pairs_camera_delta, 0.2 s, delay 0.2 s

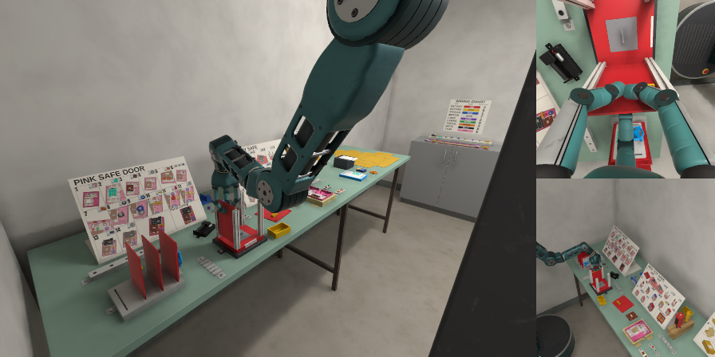R -142 104 847, 1 93 37, 19 36 -91, 0, tips 0 -9 153, 3 2 150, -11 6 153. Base. Camera 559, 1 -94 -35

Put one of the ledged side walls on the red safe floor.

position x=+0 y=+10 z=+4 rotation rx=+0.2 ry=+0.0 rz=+0.1 grip=+1 thumb thumb_x=+0 thumb_y=-1 thumb_z=+0 index index_x=+1 index_y=+1 index_z=+0 middle middle_x=-1 middle_y=+0 middle_z=+0 | base forward=+0 left=+0 turn_left=+0.0
